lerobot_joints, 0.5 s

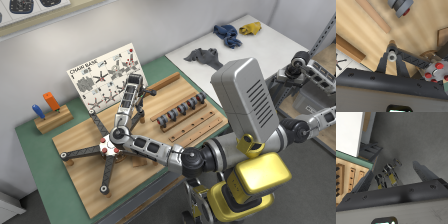R joints 134 89 -109 122 -76 111 -110, 300 -380 257, 0 0 -100, -57 -82 0, 110. L joints 84 53 -77 83 85 -97 -100, 505 328 160, 0 1 -100, -78 63 0, 24. Torso joints 375. Base. Camera -231 401 1124, 55 -18 -81, -31 -95 -1
{"right_j1.pos": 133.8, "right_j2.pos": 89.3, "right_j3.pos": -108.8, "right_j4.pos": 122.1, "right_j5.pos": -75.6, "right_j6.pos": 110.6, "right_j7.pos": -109.6, "right_grip.pos": 100, "left_j1.pos": 84.0, "left_j2.pos": 52.9, "left_j3.pos": -77.2, "left_j4.pos": 82.6, "left_j5.pos": 84.9, "left_j6.pos": -97.4, "left_j7.pos": -99.9, "left_grip.pos": 22, "t1.pos": 375.2, "forward.pos": 0.0, "left.pos": 0.0, "turn_left.pos": 0.0}

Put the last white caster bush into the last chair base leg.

{"right_j1.pos": 133.8, "right_j2.pos": 89.3, "right_j3.pos": -108.8, "right_j4.pos": 122.1, "right_j5.pos": -75.6, "right_j6.pos": 110.6, "right_j7.pos": -109.6, "right_grip.pos": 100, "left_j1.pos": 83.5, "left_j2.pos": 52.8, "left_j3.pos": -77.2, "left_j4.pos": 82.5, "left_j5.pos": 84.8, "left_j6.pos": -97.0, "left_j7.pos": -100.0, "left_grip.pos": 18, "t1.pos": 375.2, "forward.pos": 0.0, "left.pos": 0.0, "turn_left.pos": 0.0}
